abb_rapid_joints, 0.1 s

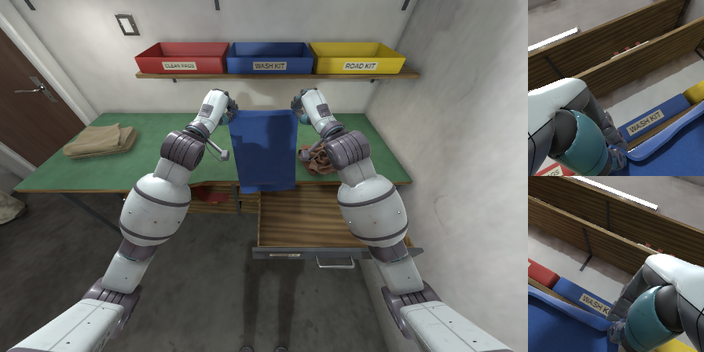R joints 39 23 -15 124 9 -37 20, 760 -114 1159, 83 27 -49, 47 15 87, 0, tips 19 52 152, 29 68 155, 6 65 153. L joints 40 24 -17 124 6 -37 24, 762 109 1157, 83 -26 -50, -47 15 -87, 0, tips 20 -47 153, 30 -63 155, 6 -62 154. Torso joints 499. Base. Head 0 49. Camera 183 0 1464, 66 0 -75, 0 -100 0
T_ROB_R: MoveAbsJ [39.0,22.9,-15.1,124.1,9.4,-36.7,19.8], vmax, fine, tool0;
T_ROB_R: g_MoveTo 0.0;
T_ROB_R: Set_thumb [19.4,51.9,151.9];
T_ROB_R: Set_index [28.7,68.2,155.3];
T_ROB_R: Set_middle [5.5,65.0,152.7];
T_ROB_L: MoveAbsJ [39.8,24.2,-17.2,123.9,5.8,-37.1,24.2], vmax, fine, tool0;
T_ROB_L: g_MoveTo 0.0;
T_ROB_L: Set_thumb [20.3,-47.5,153.2];
T_ROB_L: Set_index [29.7,-63.3,155.1];
T_ROB_L: Set_middle [5.8,-61.8,153.6];
Set_torso [498.8];
Set_base [0.0,0.0,0.0];
Set_head [0.0,48.6];

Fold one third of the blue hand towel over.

T_ROB_R: MoveAbsJ [41.9,22.9,-16.3,119.5,10.6,-35.8,19.2], vmax, fine, tool0;
T_ROB_R: Set_thumb [25.3,81.1,138.3];
T_ROB_R: Set_index [28.8,43.3,144.2];
T_ROB_R: Set_middle [6.5,57.7,148.9];
T_ROB_L: MoveAbsJ [42.8,24.4,-18.5,119.3,6.9,-36.0,24.0], vmax, fine, tool0;
T_ROB_L: Set_thumb [25.6,-81.5,138.4];
T_ROB_L: Set_index [28.4,-38.3,143.4];
T_ROB_L: Set_middle [6.7,-52.3,148.8];
Set_base [-0.1,0.0,0.0];
